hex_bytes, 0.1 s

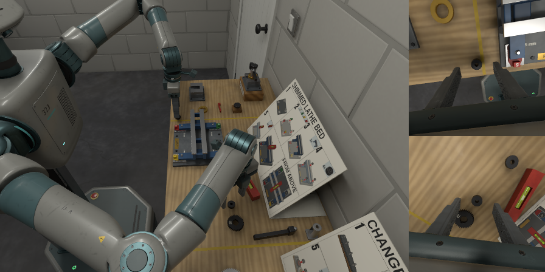R 90 715 409, 0 100 0, 84 0 55, 68. L -127 715 862, 0 100 0, 6 0 -100, 68. Base. Camera 769, 0 72 70, 100 0 0

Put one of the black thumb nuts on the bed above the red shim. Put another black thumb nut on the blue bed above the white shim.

8018008338008008009C18007FE8338008008009C1800800800
